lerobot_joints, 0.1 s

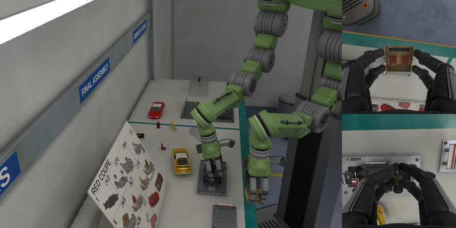R joints -32 29 29 35 54 -121 14, 491 127 60, -20 13 -97, 49 87 1, 0, tips 18 -6 147, 18 6 148, -18 6 144, -18 -15 146. L joints 19 -15 66 58 125 141 -7, 465 335 115, 0 0 -100, 40 92 0, 54, tips 18 35 147, 18 -35 147, -18 -35 147, -18 35 147. Torso joints 750. Base. Camera 1076 1126 875, -33 -83 -44, -93 37 0
{"right_j1.pos": -32.2, "right_j2.pos": 28.6, "right_j3.pos": 28.7, "right_j4.pos": 34.8, "right_j5.pos": 54.3, "right_j6.pos": -121.4, "right_j7.pos": 14.5, "right_grip.pos": 0, "right_thumb_x.pos": 18.4, "right_thumb_y.pos": -5.8, "right_thumb_z.pos": 147.1, "right_index_x.pos": 18.4, "right_index_y.pos": 6.3, "right_index_z.pos": 147.6, "right_middle_x.pos": -18.4, "right_middle_y.pos": 5.9, "right_middle_z.pos": 144.4, "right_ring_x.pos": -18.4, "right_ring_y.pos": -15.3, "right_ring_z.pos": 146.2, "left_j1.pos": 19.4, "left_j2.pos": -15.1, "left_j3.pos": 66.5, "left_j4.pos": 58.1, "left_j5.pos": 125.2, "left_j6.pos": 141.0, "left_j7.pos": -7.4, "left_grip.pos": 43, "left_thumb_x.pos": 18.4, "left_thumb_y.pos": 34.6, "left_thumb_z.pos": 147.0, "left_index_x.pos": 18.4, "left_index_y.pos": -35.4, "left_index_z.pos": 146.9, "left_middle_x.pos": -18.4, "left_middle_y.pos": -35.2, "left_middle_z.pos": 146.8, "left_ring_x.pos": -18.4, "left_ring_y.pos": 34.9, "left_ring_z.pos": 146.8, "t1.pos": 750.3, "forward.pos": 0.0, "left.pos": 0.0, "turn_left.pos": 0.0}

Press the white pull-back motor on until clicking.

{"right_j1.pos": -31.8, "right_j2.pos": 27.6, "right_j3.pos": 30.2, "right_j4.pos": 34.5, "right_j5.pos": 56.2, "right_j6.pos": -123.0, "right_j7.pos": 15.3, "right_grip.pos": 0, "right_thumb_x.pos": 18.4, "right_thumb_y.pos": -1.2, "right_thumb_z.pos": 145.3, "right_index_x.pos": 18.4, "right_index_y.pos": -0.9, "right_index_z.pos": 144.8, "right_middle_x.pos": -18.4, "right_middle_y.pos": 4.4, "right_middle_z.pos": 144.9, "right_ring_x.pos": -18.4, "right_ring_y.pos": -8.6, "right_ring_z.pos": 145.4, "left_j1.pos": 19.4, "left_j2.pos": -15.2, "left_j3.pos": 66.9, "left_j4.pos": 58.0, "left_j5.pos": 124.9, "left_j6.pos": 141.3, "left_j7.pos": -7.7, "left_grip.pos": 41, "left_thumb_x.pos": 18.4, "left_thumb_y.pos": 33.3, "left_thumb_z.pos": 146.9, "left_index_x.pos": 18.4, "left_index_y.pos": -34.2, "left_index_z.pos": 146.8, "left_middle_x.pos": -18.4, "left_middle_y.pos": -34.1, "left_middle_z.pos": 146.7, "left_ring_x.pos": -18.4, "left_ring_y.pos": 33.7, "left_ring_z.pos": 146.7, "t1.pos": 749.4, "forward.pos": 0.2, "left.pos": 0.0, "turn_left.pos": 0.0}
